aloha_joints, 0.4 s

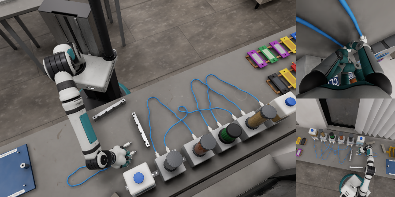R joints -34 42 84 34 63 -115, 491 437 22, -32 38 -87, -56 66 50, 25, tips 0 25 104, 15 -5 146, -16 -19 77, 4 -10 123, -16 -5 147. Torso joints 592. Base. Camera 654 578 1097, -43 -9 -90, -20 98 0
[-0.588, 0.725, 1.469, 0.588, 1.095, -2.005, 0.16, 0.000, 0.025, 0.104, 0.015, -0.005, 0.146, -0.016, -0.019, 0.077, 0.004, -0.010, 0.123, -0.016, -0.005, 0.147, 0.592, 0.000, 0.000, 0.000]

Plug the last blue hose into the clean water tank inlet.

[-0.588, 0.743, 1.470, 0.594, 1.078, -2.016, 0.20, 0.000, 0.028, 0.100, 0.015, -0.008, 0.148, -0.013, -0.017, 0.093, 0.013, -0.019, 0.106, -0.016, -0.008, 0.148, 0.591, 0.000, 0.000, 0.000]
